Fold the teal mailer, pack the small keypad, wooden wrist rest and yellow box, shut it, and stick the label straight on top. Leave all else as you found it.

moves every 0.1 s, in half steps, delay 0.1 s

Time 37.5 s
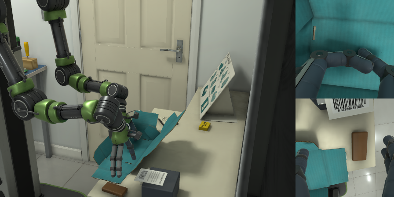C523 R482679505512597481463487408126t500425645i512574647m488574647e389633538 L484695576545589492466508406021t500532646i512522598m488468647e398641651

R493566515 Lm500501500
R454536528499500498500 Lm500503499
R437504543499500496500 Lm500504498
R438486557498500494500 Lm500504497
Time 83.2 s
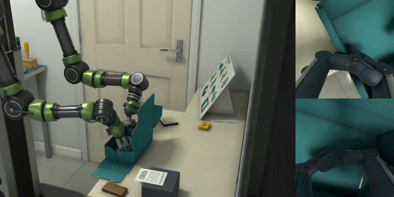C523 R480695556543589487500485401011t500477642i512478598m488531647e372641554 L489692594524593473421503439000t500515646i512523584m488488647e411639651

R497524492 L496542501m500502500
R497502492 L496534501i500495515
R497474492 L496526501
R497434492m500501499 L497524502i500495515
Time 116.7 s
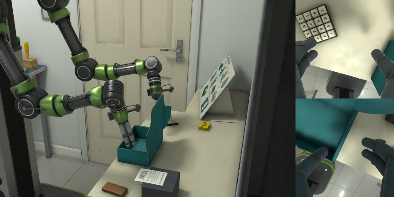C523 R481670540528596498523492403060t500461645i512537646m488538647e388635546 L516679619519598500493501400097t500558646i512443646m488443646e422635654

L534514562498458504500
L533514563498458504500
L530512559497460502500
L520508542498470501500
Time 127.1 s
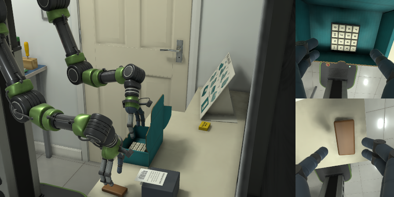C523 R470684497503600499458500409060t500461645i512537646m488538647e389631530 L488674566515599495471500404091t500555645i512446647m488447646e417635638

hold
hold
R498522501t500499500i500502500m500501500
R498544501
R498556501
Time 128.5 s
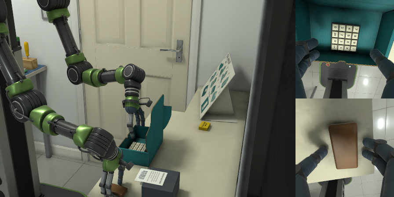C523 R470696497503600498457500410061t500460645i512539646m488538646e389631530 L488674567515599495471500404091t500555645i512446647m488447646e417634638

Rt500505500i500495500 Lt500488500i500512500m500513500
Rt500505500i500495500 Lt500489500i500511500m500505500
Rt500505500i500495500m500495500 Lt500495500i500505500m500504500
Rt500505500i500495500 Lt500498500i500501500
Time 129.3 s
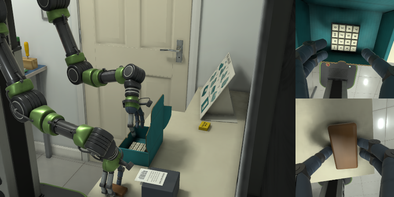C523 R470696497503600499457500409044t500470646i512529647m488533646e389631530 L488674566515599495471500404060t500538645i512462647m488462646e417634637

Rt500499500i500501500m500496501
Rm500496501 Lt500501500
Rm500496500
Rm500495500
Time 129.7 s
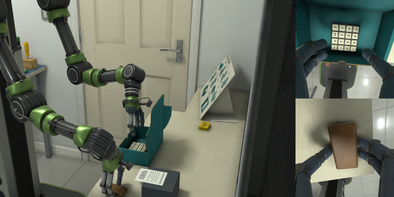C523 R470696497503600499457500410044t500469646i512530647m488530647e389631530 L488674566515599495471500404062t500540645i512461647m488461646e417634637

Rm500495500
hold
Rt500504499i500497499m500498499
Rt500509498i500493499m500495499
R498498504t500512497i500491498m500492498 L501498509
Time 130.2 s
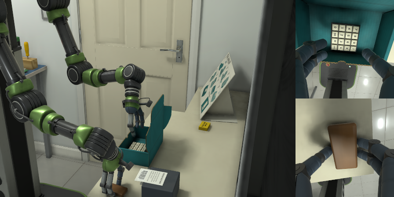C523 R470696497503600498457500409042t500470645i512529646m488529646e390631530 L488674566515599495471500404062t500540645i512461647m488461646e417634637

R498472504m500491498 L511494539498502497500
R498444504i500491498m500490498 L524490574496504495500
R500418503 L532492603493504497500
R498412504 L537496614493504500500
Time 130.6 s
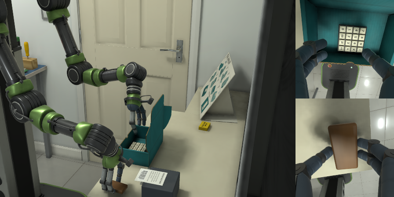C523 R470691497503600499458500409040t500472645i512528646m488529646e389631530 L490673574516598494470499405062t500540645i512461647m488461646e416635640

R501416512 L535498618494502502500
R505426524500498500500 L533496614497500502500
R513446552500496500500 L528492615500498503500
R518464583500494500500 L522492610
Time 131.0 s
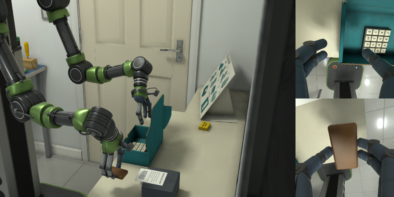C523 R471677499503600499458500409040t500472645i512528646m488528646e389631531 L497672593515598490469495405062t500540645i512461647m488461646e416637648

R522482612500494500500 L513492579
R522492630499496498500 L505494541502498499500
R520498638499496498500
R520500638500496497500
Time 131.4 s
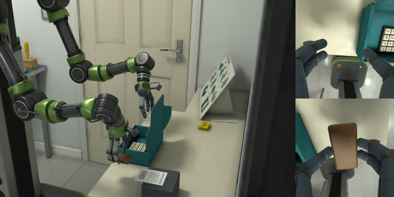C523 R474674518504600498461500408040t500472645i512528646m488528646e388633538 L499671605515598490470495405062t500540645i512461647m488461646e415638652

R522500637502494499500 L497500500
R526500636502494499500
R532500637502492499500
R540498634503492500500
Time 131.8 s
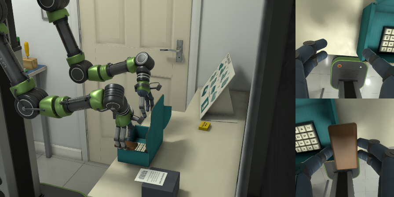C523 R479675542504600498464500407040t500472645i512528646m488528646e387635546 L499671605515598491470496405062t500540645i512461647m488461646e415638652

R550496631501490502500 L498498501
R555494618501488502500
R542496583
hold
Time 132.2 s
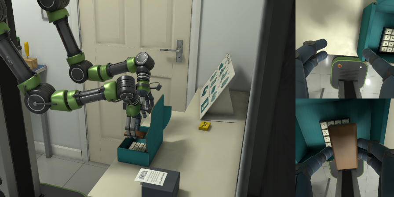C523 R488674563503600499470500405040t500472645i512528646m488528646e394633552 L499671606515598491470496405062t500540645i512461647m488461646e415638652

hold
R498498501
hold
hold
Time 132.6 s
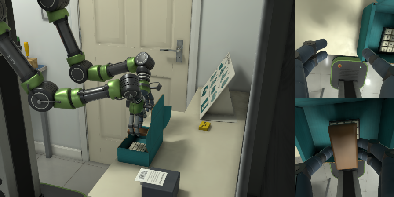C523 R489674567503600499471500404040t500472645i512528646m488528646e396631554 L499671606515598491470496405062t500540645i512461647m488461646e415638652

R500530500
R500560500500502500500
R500582500
R500580500
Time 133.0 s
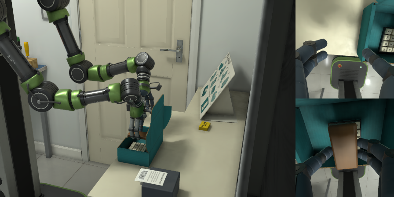C523 R490680567503600499470500405040t500472645i512528646m488528646e396631554 L499671606515598491470496405062t500540645i512461647m488461646e415638652

R500564500
R498544501
R498524501
hold
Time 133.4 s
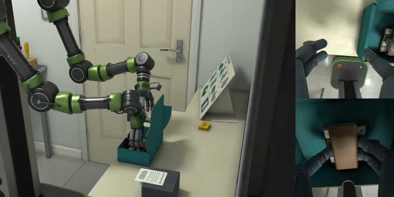C523 R490691567503600499470500405040t500472645i512528646m488528646e396631554 L499671606515598491470496405062t500540645i512461647m488461646e415638652

hold
hold
hold
R497502500t500505499i500495499m500496499 L518502519500486500500
R497500500t500499500i500499500m500499500 L537506538501472502500
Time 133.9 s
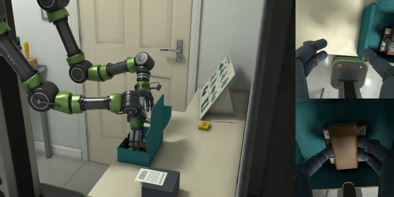C523 R490692567503600499470500405040t500472645i512528646m488528646e396631554 L499671606515598491470496405062t500540645i512461647m488461646e415638652

R497498500t500499500i500502500m500502500 L550510553501460502500
R497494500t500498500i500503500m500503500 L551510557501456502500
R497474500t500497500i500504500m500505500 L549510558500456500500
R497454500t500495500i500505500m500505500 L548510559502456499500
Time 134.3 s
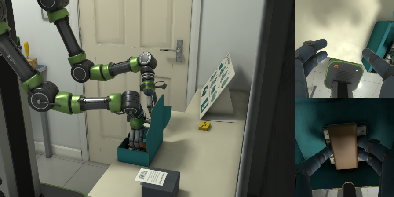C523 R490691567503600499470500405044t500469645i512530646m488530646e396631554 L506673613515599494489496401062t500540645i512461647m488461646e417637653

R497438500 L546510558502456499500
R494434499 L546510561503456500500
R492434496 L545510559501456502500
R486438488 L546510561501456502500
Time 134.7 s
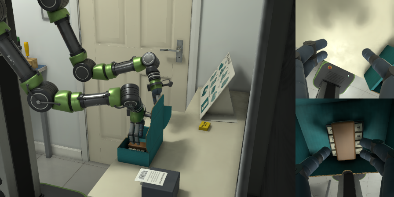C523 R490683567504600499470500405052t500465645i512534646m488534646e396632554 L515675623516599499515497401062t500540645i512461647m488461646e419637655

R472448468499502498500 L544510557500456500500
R458460449m500501501 L542510558502456499500
R444474429499502498500 L541510557502456499500
R437482419499500498500 L540508555502456499500
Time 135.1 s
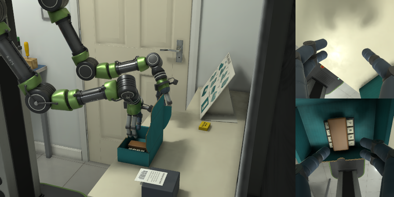C523 R486674562504600499469500405053t500465645i512534646m488535646e393633553 L523677634514599503541497409062t500540645i512461647m488461646e422635657

R434490412 L540510552502456499500
R436494411500498497500 L539510551503456500500
R436496411498498497500 L541510550503458500500
R438496417493498497500 L539510544502460499500
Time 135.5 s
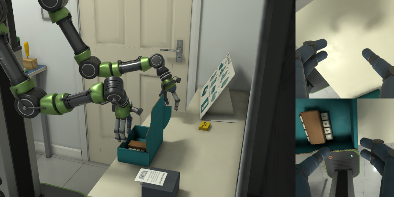C523 R476671548506600499469500405053t500465645i512535646m488536647e385636549 L530679643513599508563498422062t500540645i512461647m488461646e426634658

R455496441 L527506530502472499500
R476498470
hold
L498500501500498500500
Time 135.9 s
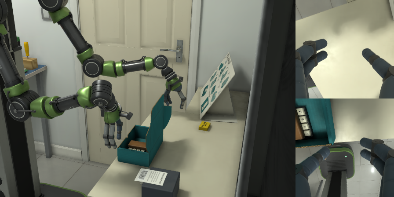C523 R468671537507600496470498405053t500465645i512535646m488536647e379638547 L536681649511599511576499435062t500540645i512461647m488461646e430632659

hold
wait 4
L497498500
hold
hold
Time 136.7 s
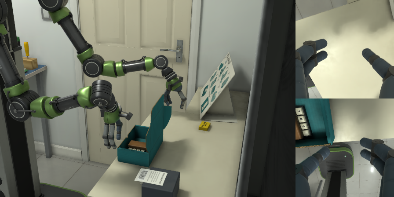C523 R468671537507600496470498405053t500465645i512535646m488536647e379638547 L536681649511599511577499436062t500540645i512461647m488461646e430632659

L497498500 B503498500
B511492500
B523485500
B535477501
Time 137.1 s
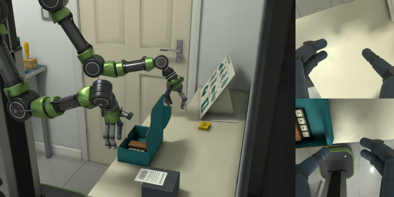C523 R469670535507600495470498405053t500465645i512535646m488536647e380638545 L537681647511599510577498436062t500540645i512461647m488461646e431632657

B543471501
B548467501
B549467500
B546469500
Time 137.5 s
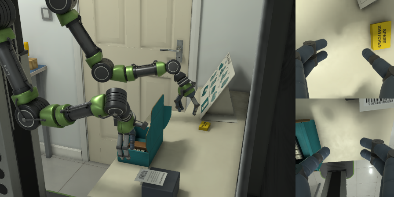C523 R484671516507600496470498405053t500465645i512535646m488536647e393638529 L552681629510599511577499436062t500540645i512461647m488461646e444632641

B540473500
B531479501
B520487501
hold
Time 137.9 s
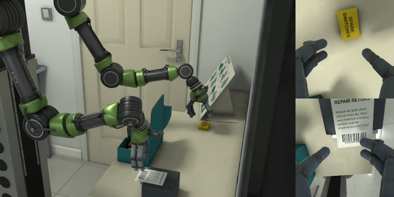C523 R496671501507600496470498404053t500465645i512535646m488536647e406638513 L563681613510599511577499436062t500540645i512461647m488461646e456632624

hold
hold
L497498502
hold
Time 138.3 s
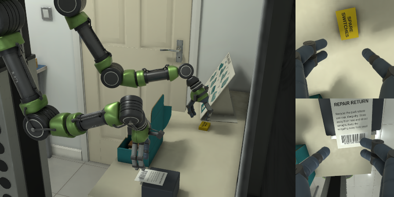C523 R496670501507600496470498404053t500465645i512535646m488536647e407638511 L563680614511599511577498436062t500540645i512461647m488461646e457632623

hold
hold
hold
hold
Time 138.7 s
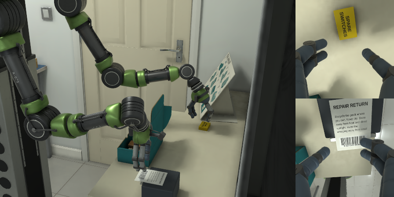C523 R497671500507600496470498404053t500465645i512535646m488536647e408638511 L564681613510599511577499436062t500540645i512461647m488461646e458632623

hold
hold
hold
hold
